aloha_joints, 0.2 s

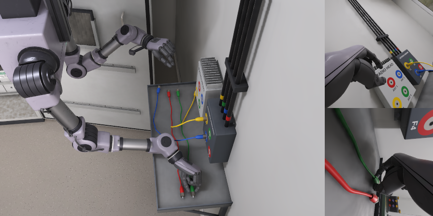R joints 9 1 67 -68 -49 33, 531 -407 15, -2 -74 -67, 97 -19 17, 5, tips 14 32 124, 22 61 126, 5 43 74, -11 40 66, -27 38 59. L joints -2 -6 130 60 -59 -50, 492 60 276, 58 -60 -55, -34 43 -83, 13, tips 15 -27 125, 22 -66 125, 5 -44 74, -11 -40 66, -27 -37 60. Torso joints 557. Base. Camera 379 -912 1211, 4 62 -79, 100 -9 -1
[-0.034, -0.102, 2.272, 1.054, -1.030, -0.864, 0.14, 0.015, -0.027, 0.125, 0.022, -0.066, 0.125, 0.005, -0.044, 0.074, -0.011, -0.040, 0.066, -0.027, -0.037, 0.060, 0.158, 0.011, 1.172, -1.180, -0.862, 0.580, 0.05, 0.014, 0.032, 0.124, 0.022, 0.061, 0.126, 0.005, 0.043, 0.074, -0.011, 0.040, 0.066, -0.027, 0.038, 0.059, 0.557, 0.000, 0.000, 0.000]

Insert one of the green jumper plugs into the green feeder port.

[-0.035, -0.101, 2.273, 1.054, -1.030, -0.863, 0.14, 0.015, -0.027, 0.125, 0.022, -0.066, 0.125, 0.005, -0.044, 0.074, -0.011, -0.040, 0.066, -0.027, -0.037, 0.059, 0.155, 0.011, 1.171, -1.177, -0.861, 0.579, 0.02, 0.015, 0.036, 0.123, 0.021, 0.055, 0.124, 0.005, 0.043, 0.073, -0.011, 0.040, 0.066, -0.027, 0.038, 0.059, 0.557, 0.000, 0.000, 0.000]
